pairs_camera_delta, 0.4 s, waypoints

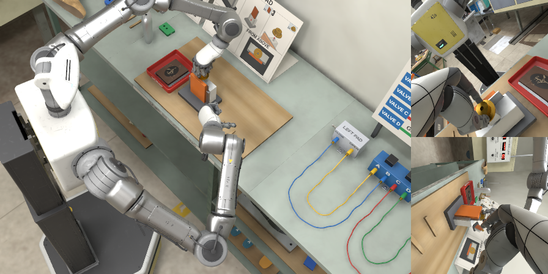R 54 -76 1786, 56 -14 82, -66 -68 33, 70, tips 9 -8 134, 17 109 135, 7 47 80, -11 44 71. L -9 -249 1917, -1 53 85, 82 -48 31, 13, tips 15 -29 134, 16 -69 136, 7 -48 69, -11 -45 61. Base. Camera 1677, 2 -52 -85

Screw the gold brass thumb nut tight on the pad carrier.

R: position x=+0 y=+0 z=+0 rotation rx=+0.0 ry=-0.1 rz=+0.0 grip=-1 thumb thumb_x=+0 thumb_y=+0 thumb_z=-1 index index_x=+0 index_y=+2 index_z=+0 middle middle_x=+0 middle_y=+0 middle_z=+0 ring ring_x=+0 ring_y=+0 ring_z=+0 | L: position x=+1 y=+0 z=+0 rotation rx=+0.0 ry=+27.1 rz=+44.6 grip=-13 thumb thumb_x=+1 thumb_y=-18 thumb_z=-5 index index_x=+4 index_y=+22 index_z=-7 middle middle_x=+0 middle_y=+0 middle_z=-1 ring ring_x=+0 ring_y=-1 ring_z=-1 | base forward=+0 left=+0 turn_left=+0.0
